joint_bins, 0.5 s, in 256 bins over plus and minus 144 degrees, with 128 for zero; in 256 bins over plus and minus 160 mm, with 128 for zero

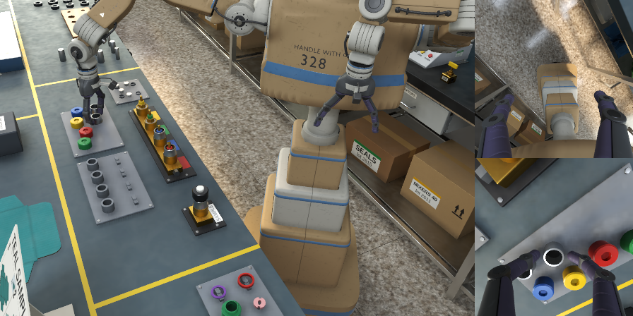R joints 3 110 -59 75 -37 32 83, 133 -733 21, 0 -1 -100, 100 -6 0, 44, tips 0 -31 146, 0 30 147. L joints 121 -2 -89 105 -81 29 -70, 282 31 193, 0 0 -100, 0 -100 0, 126, tips 0 75 146, 0 -74 147. Torso joints 501. Base. Camera 1257 -131 828, -77 -9 -63, -15 99 4

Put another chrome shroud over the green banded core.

128 128 128 128 128 128 128 60 128 134 128 128 120 128 128 128 128 128 128 128 128 255 128 128 128 128 128 128 128 128 128 128
